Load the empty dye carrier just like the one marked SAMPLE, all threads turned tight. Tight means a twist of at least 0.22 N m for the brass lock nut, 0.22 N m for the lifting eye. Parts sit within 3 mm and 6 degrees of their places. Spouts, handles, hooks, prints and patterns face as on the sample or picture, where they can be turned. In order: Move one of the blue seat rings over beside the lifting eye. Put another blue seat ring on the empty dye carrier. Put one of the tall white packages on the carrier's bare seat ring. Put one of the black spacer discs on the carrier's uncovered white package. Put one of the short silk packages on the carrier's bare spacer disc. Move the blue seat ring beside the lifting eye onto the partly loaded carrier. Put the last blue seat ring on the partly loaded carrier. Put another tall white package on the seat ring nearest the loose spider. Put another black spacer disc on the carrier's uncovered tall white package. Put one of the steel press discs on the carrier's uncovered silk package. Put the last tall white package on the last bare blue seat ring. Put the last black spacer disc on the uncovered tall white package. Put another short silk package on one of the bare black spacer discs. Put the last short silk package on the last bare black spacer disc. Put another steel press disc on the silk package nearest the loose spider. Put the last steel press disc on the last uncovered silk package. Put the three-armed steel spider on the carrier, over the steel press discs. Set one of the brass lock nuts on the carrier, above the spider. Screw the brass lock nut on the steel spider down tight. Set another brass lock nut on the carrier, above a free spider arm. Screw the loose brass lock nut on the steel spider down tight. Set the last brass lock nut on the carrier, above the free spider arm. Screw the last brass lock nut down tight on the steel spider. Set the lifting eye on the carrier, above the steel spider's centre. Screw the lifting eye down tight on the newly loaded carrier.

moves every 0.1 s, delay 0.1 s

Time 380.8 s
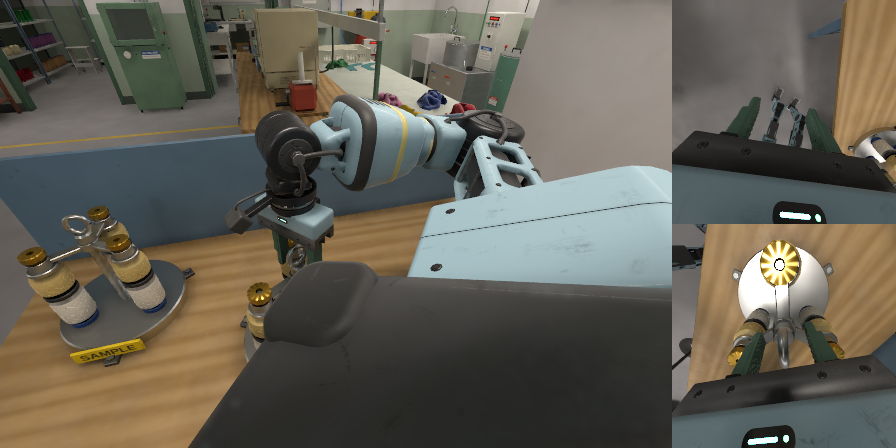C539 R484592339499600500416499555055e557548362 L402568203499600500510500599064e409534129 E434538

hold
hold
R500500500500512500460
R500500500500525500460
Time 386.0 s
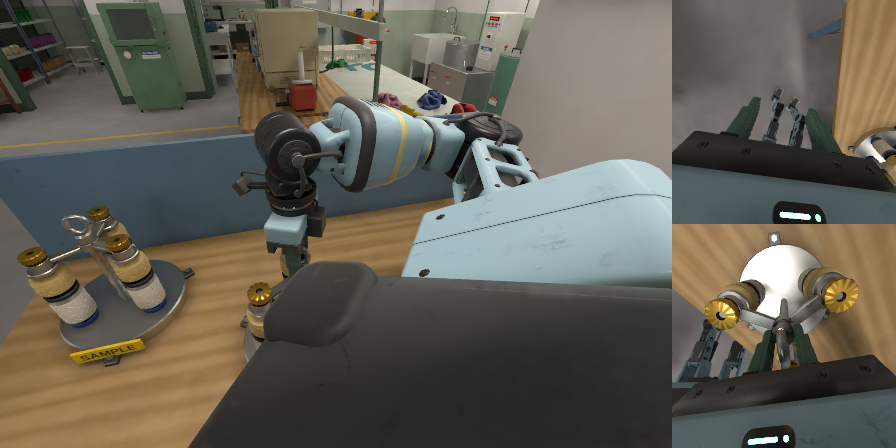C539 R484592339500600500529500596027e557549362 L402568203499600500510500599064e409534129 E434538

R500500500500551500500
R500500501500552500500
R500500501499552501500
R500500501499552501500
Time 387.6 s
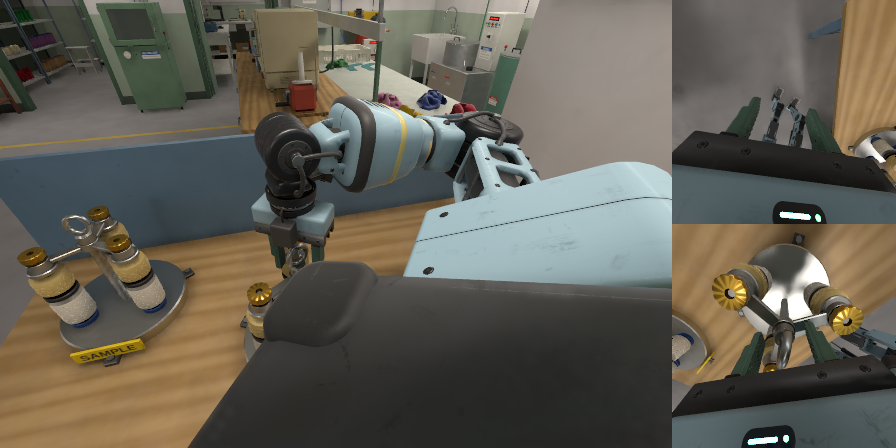C539 R484592339500600500597500477056e557549362 L402568203499600500510500599064e409534129 E434538

R500500500500450500500
R500500500501449500500
R500500500501449500500
R500500500500450500500
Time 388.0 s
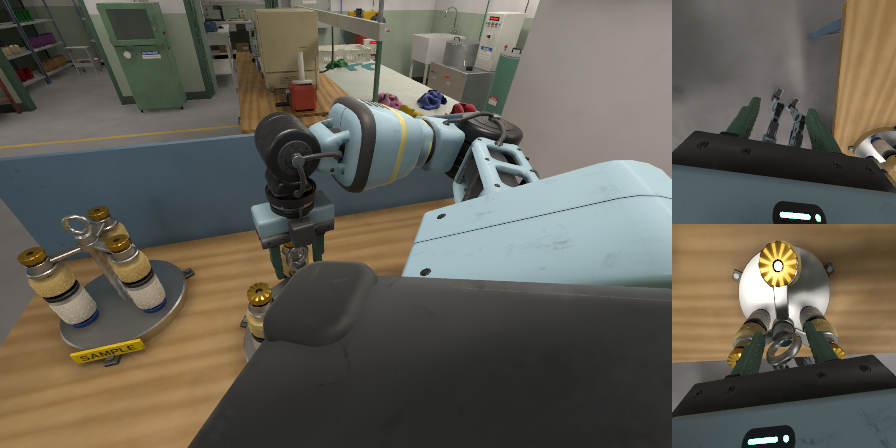C539 R484592339500600501587500550056e557549362 L402568203499600500510500599064e409534129 E434538

R500500500500450500500
R500500500500450500500
R500500500501450500500
R500500500501450500500
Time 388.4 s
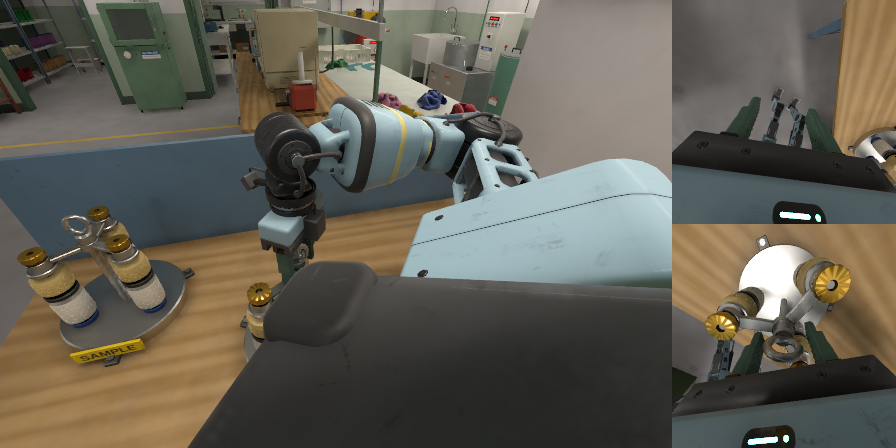C539 R484592339500600500531500595056e557549362 L402568203499600500510500599064e409534129 E434538

R500500500500449500500
R500500500500449500500
R500500500500450500500
R500500500500451500500
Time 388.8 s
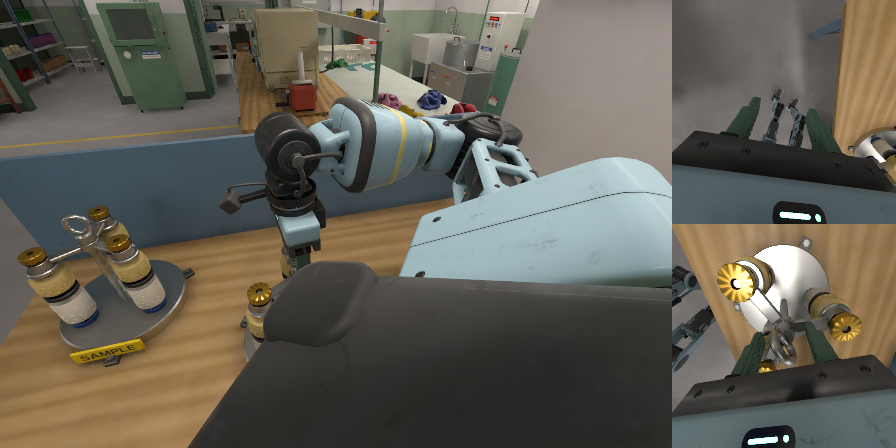C539 R484592339500600500457499590056e557549362 L402568203499600500510500599064e409534129 E434538

R500500500500459500500e501496501
R500500500501469500500
R500500500500483500500
hold
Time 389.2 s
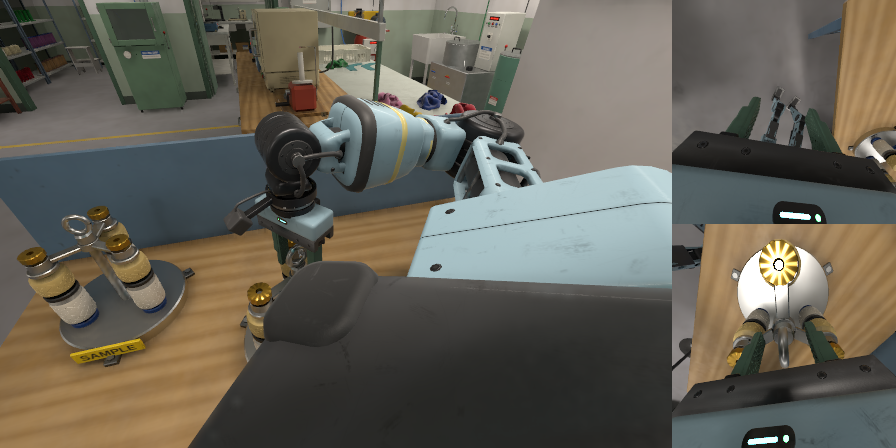C539 R484592339499600501417499555056e557548362 L402568203499600500510500599064e409534129 E434538

hold
hold
R500500500500511500460
R500500500500524500460
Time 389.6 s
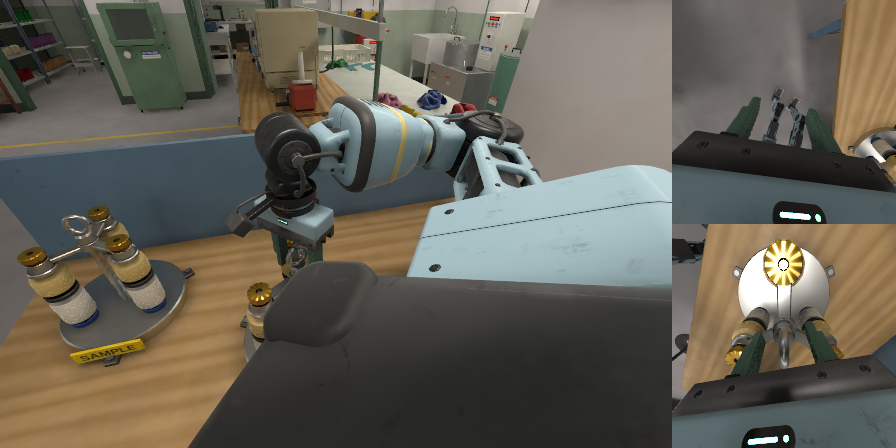C539 R484592339500600500417500555056e557548362 L402568203499600500510500599064e409534129 E434538

R500500500500537500460
R500500500500546500465
R500500500500550500500
R500500500500550500500
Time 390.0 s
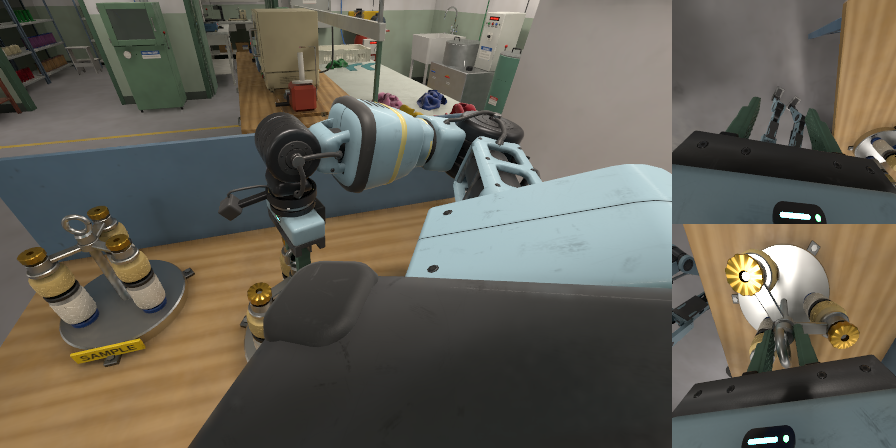C539 R484592339500600500460500592027e557548362 L402568203499600500510500599064e409534129 E434538

R500500500500550500500
R500500500500550500500
R500500500499551500500
R500500500499551501500
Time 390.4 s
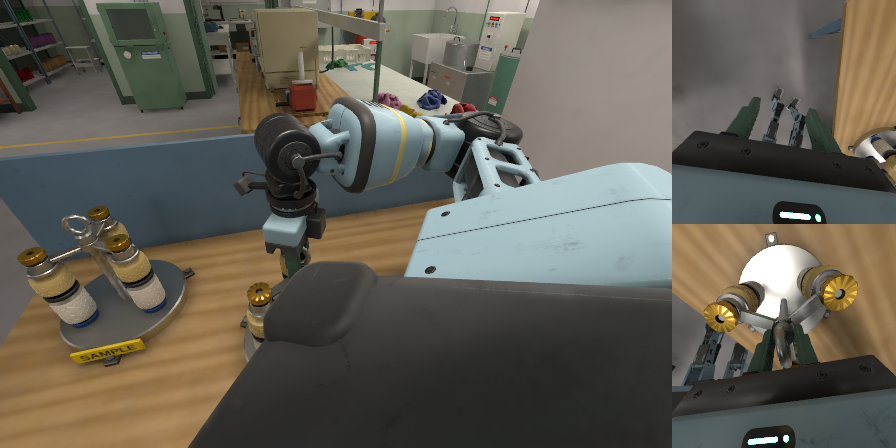C539 R484592339500600501533499595027e557549362 L402568203499600500510500599064e409534129 E434538

R500500501500551501500
R500500501499550500500
R500500501499550500500
R500500501500551500500
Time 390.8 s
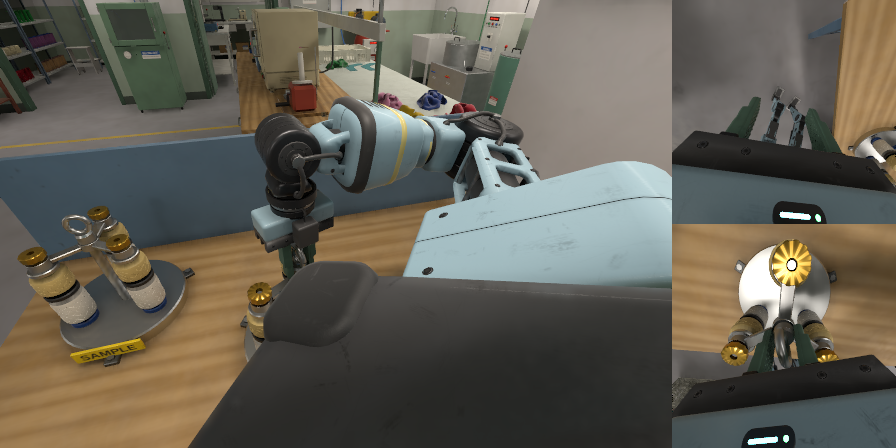C539 R484592339500600500588500547027e557549363 L402568203499600500510500599064e410534129 E434538

R500500501500551500500
R500500501500551500500
R500500501500551500500
R500500501500549500500
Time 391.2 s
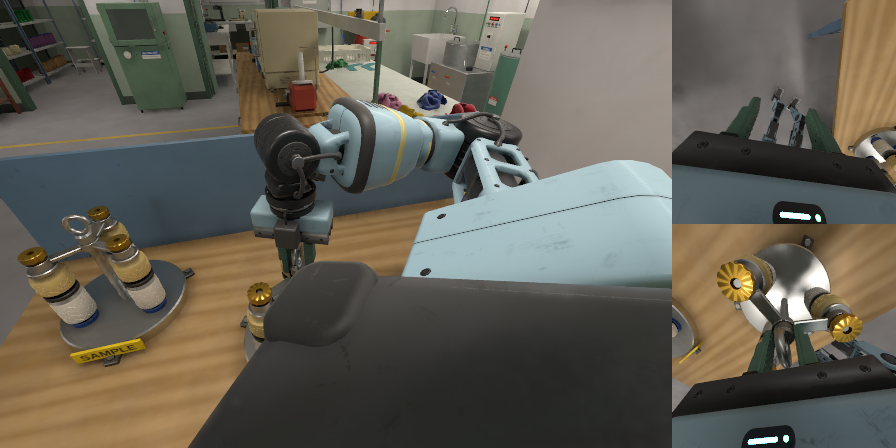C539 R484593339500600501597500474027e557549363 L402568203499600500510500599064e410534129 E434538

R501500501500541500500
R501500501500529501529
R501500501500506500500
R500500500500483500500
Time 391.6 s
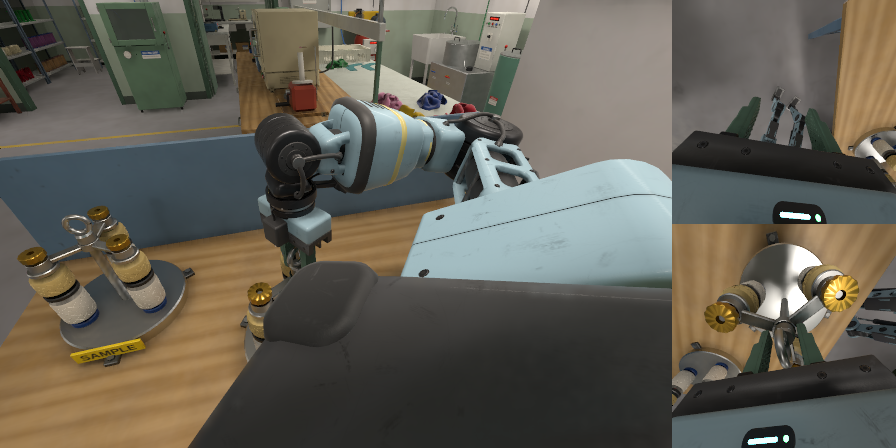C539 R484593339500600501573501432050e557549362 L402568203499600500510500599064e409534129 E434538

R499500499500464500500
R500500500500454500500
R500500500500450500500
R500500500500450500500
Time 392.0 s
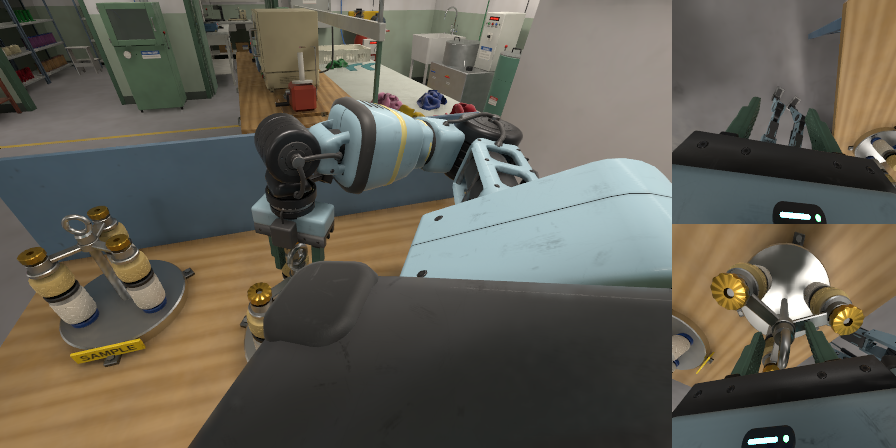C539 R484593339500600500597500477056e557549362 L402568203499600500510500599064e410534129 E434538

R500500500500450500500
R500500500501450500500e500496501
R500500500501449500500
R500499500500449500500
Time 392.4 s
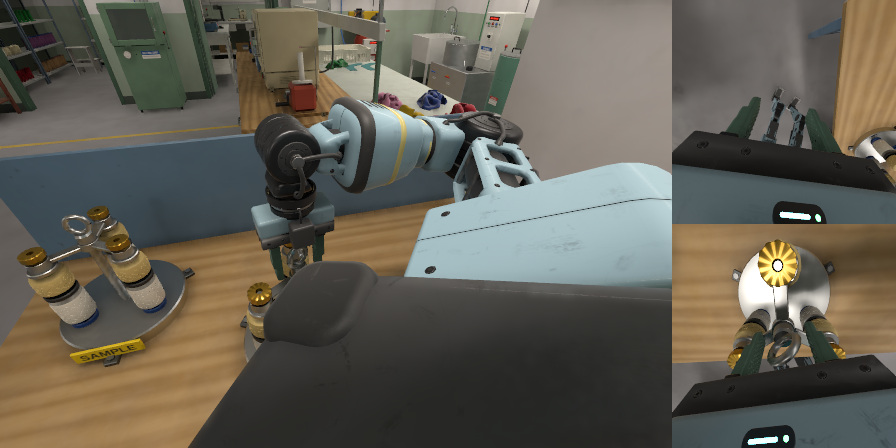C539 R484593339500600501587500549056e557549362 L402568203499600500510500599064e409534129 E434538

R501500500500450500500
R500500500500450500500
R500500500501450500500
R500500500500449500500
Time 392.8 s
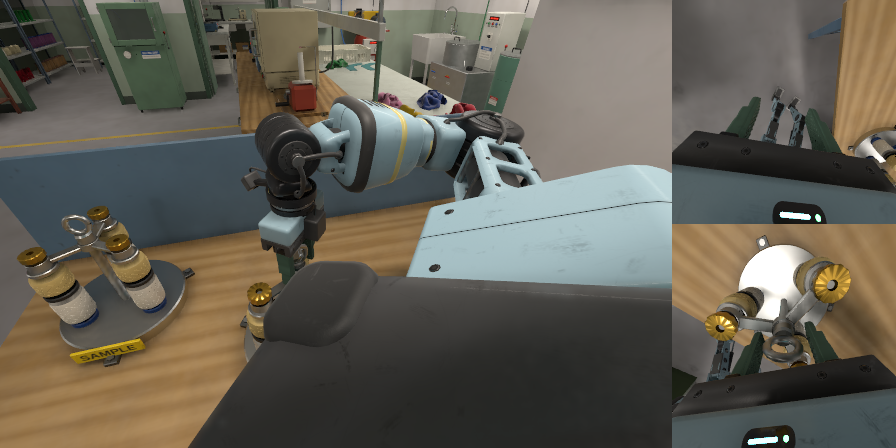C539 R484592339500600500530500595056e557548362 L402568203499600500510500599064e409534129 E434538

R500500500500450500500
R500500500500450500500
R500500500501450500500
R500500500501451500500
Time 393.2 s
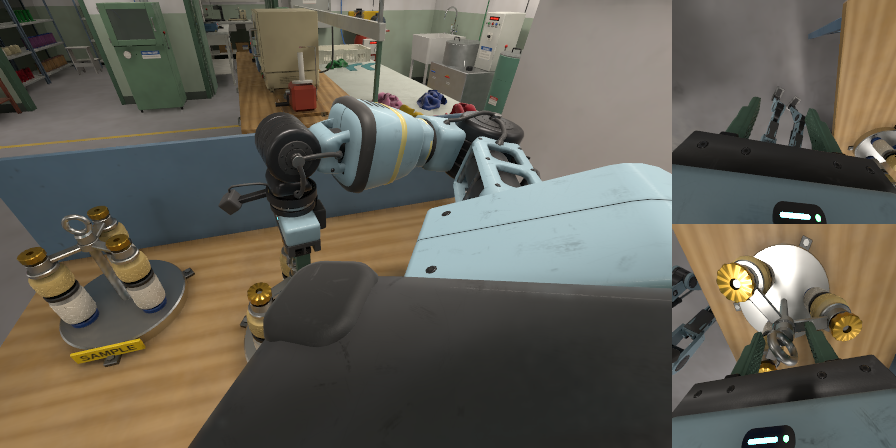C539 R484592339500600500458500591056e557548362 L402568203499600500510500599064e409534129 E434538

R500500500500459500500
R500500500500471500460
R500500500500494500460
R500500500500517500460
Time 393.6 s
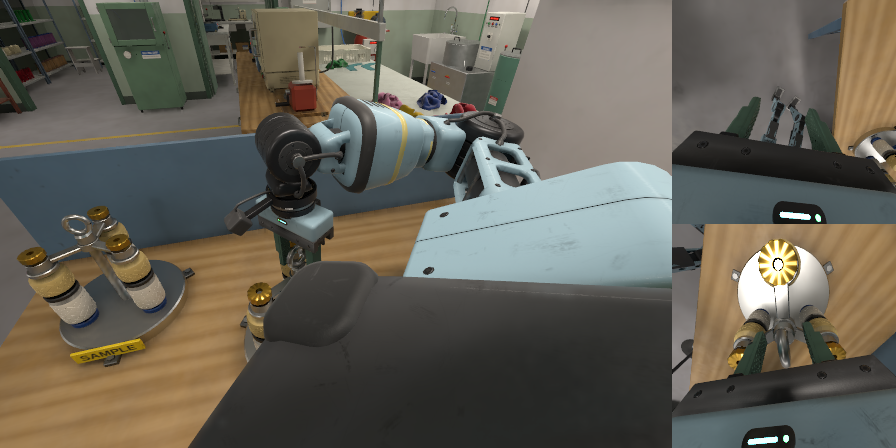C539 R484592339500600501419499558044e557549362 L402568203499600500510500599064e409534129 E434538

R500500500500535500463
R500500500499545500500
R500500500499549500500
R500500500500550500500
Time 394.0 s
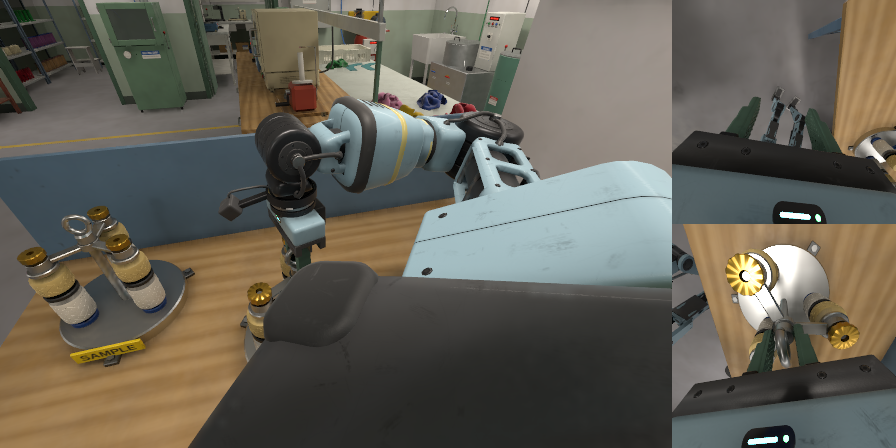C539 R484592339499600500460500591027e557549362 L402568203499600500510500599064e409534129 E434538

R500500500500550500500
R500500500500550500500
R500500500499549500500
R500500500499550500500
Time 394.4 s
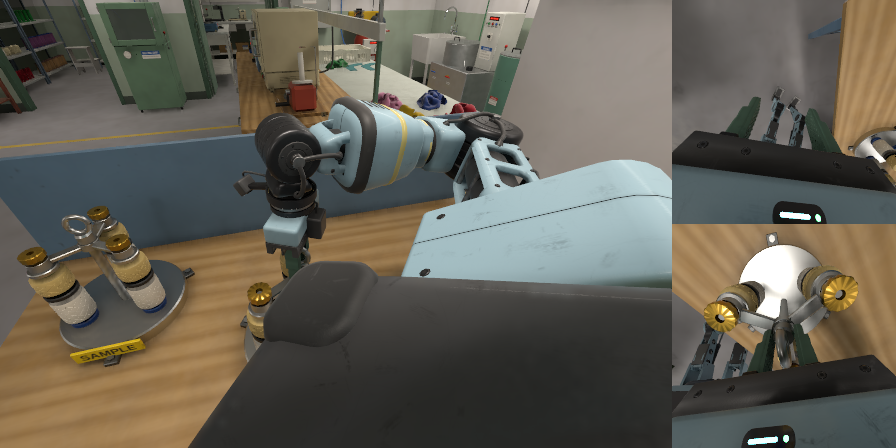C539 R484592339500600501532499595027e557549362 L402568203499600500510500599064e409534129 E434538

R500500501499550500500
R500500501499550500500
R500500501500550500500
R500500501500550500500
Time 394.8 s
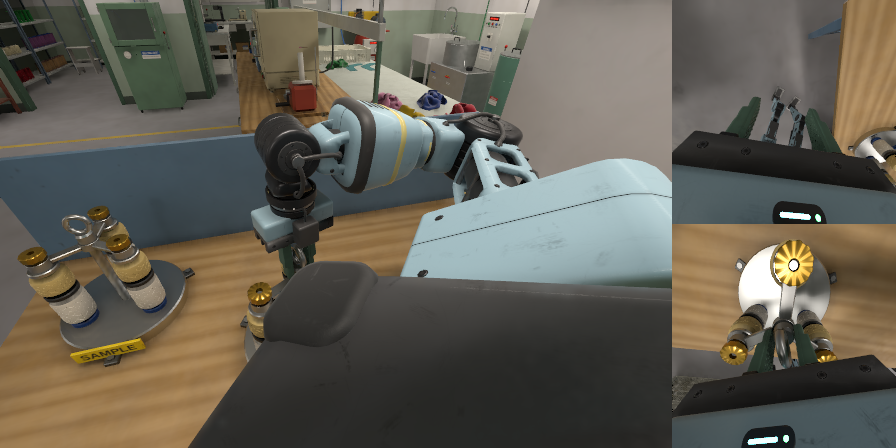C539 R484593339500600500587500549027e557549363 L402568203499600500510500599064e410534129 E434538

R500500501500550500500
R500500501500548500500
R500500501500541501500
R500500501500529501529
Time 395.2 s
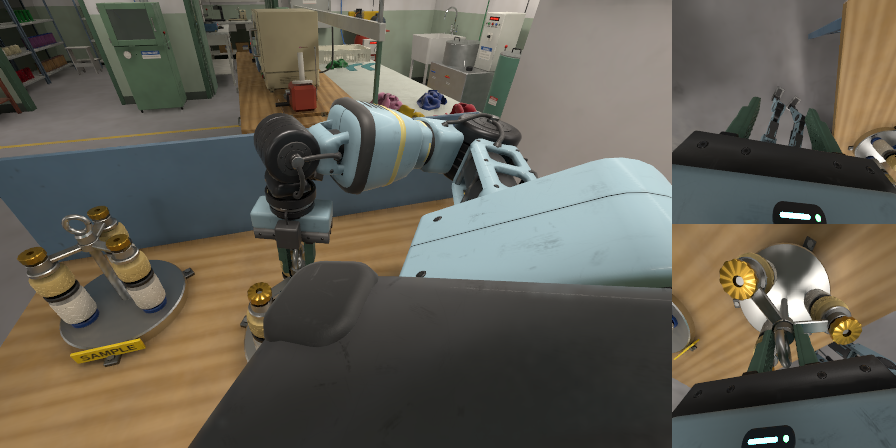C539 R484593339500600500598500480027e556549363 L402568203499600500510500599064e409534129 E434538

R500500501500505500500
R501500500500482500500e501496500
R500500500500465500500
R500500500500455500500
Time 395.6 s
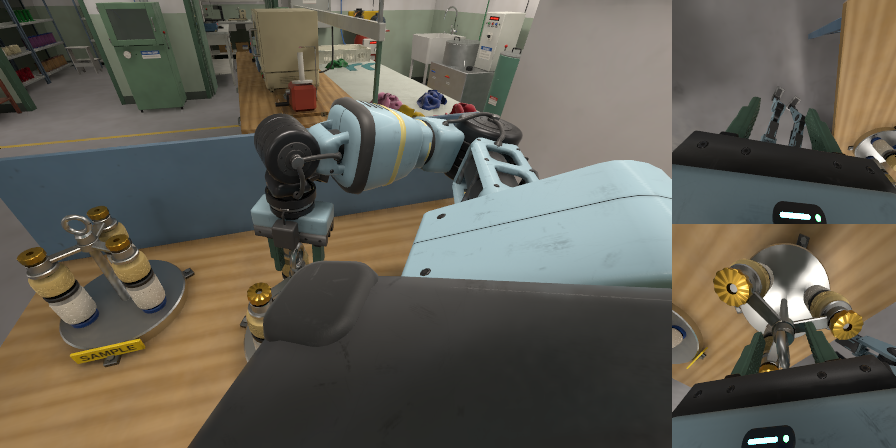C539 R484593339500600500598500483056e557549362 L402568203499600500510500599064e409534129 E434538

R500501500500450500500
R500500500501449501500
R500500500501450500500
R500500500500450500500
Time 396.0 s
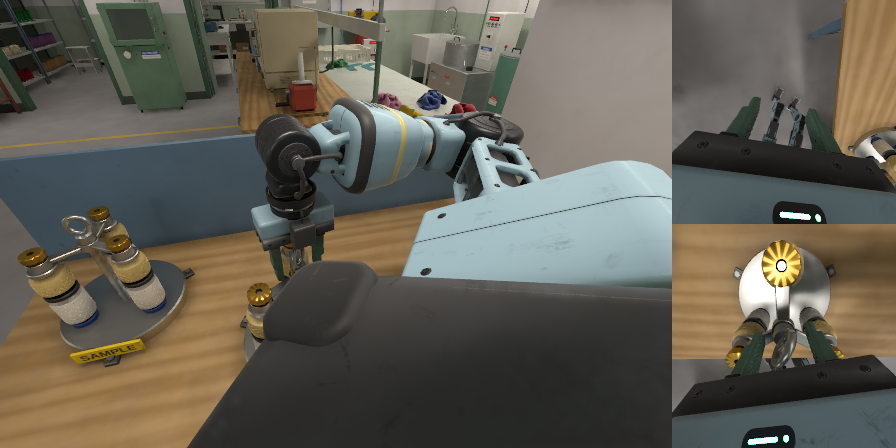C539 R484593339499600501585500553056e557549362 L402568203499600500510500599064e409534129 E434538

R500500500500450500500
R500500500500449500500
R500500500501449500500
R500500500501450500500
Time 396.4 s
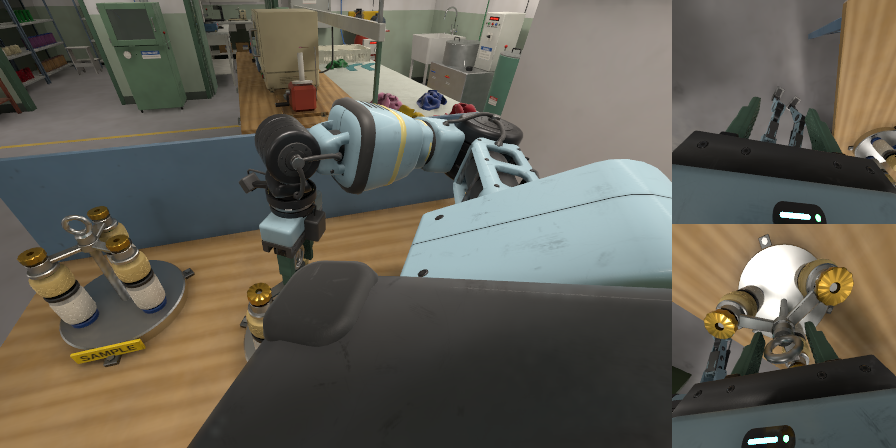C539 R484593339500600500526500597056e557549362 L402568203499600500510500599064e409534129 E434538

R500500500500450500500
R500500500500449500500
R500500500500449500500
R500500500501450500500
